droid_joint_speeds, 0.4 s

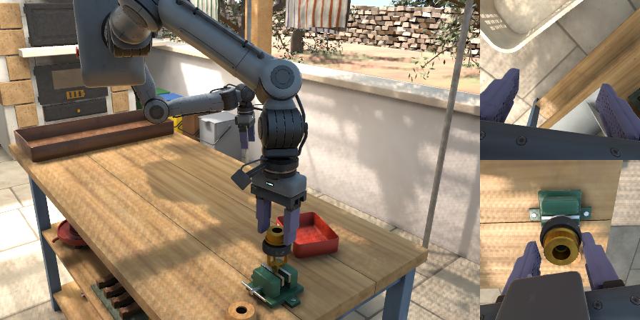R joints 1 110 -44 77 -51 29 50, 250 -759 938, 0 0 -100, 49 -87 0, 53. L joints 14 -2 -5 88 18 -98 132, 525 210 778, 7 -6 -100, -58 -82 1, 94. Torso joints 419. Camera -47 -1444 1370, 29 89 -36, 95 -31 1

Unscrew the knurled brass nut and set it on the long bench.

[0.43, -0.18, -0.06, -0.10, -0.40, -0.23, 1.93, 0.44, 0.00, 0.00, 0.00, 0.00, 0.00, 0.00, 0.00, 0.00, 0.000]
